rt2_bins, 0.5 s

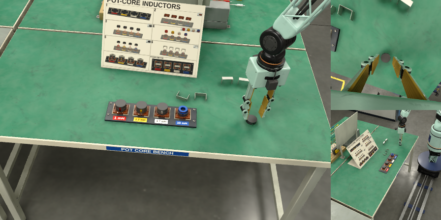R 573 292 53, 0 0 -100, -9 -100 0, 56. Base. Camera -243 921 1065, 65 -22 -73, -27 -96 5

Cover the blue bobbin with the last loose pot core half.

0 129 129 114 128 128 126 174 128 128 128
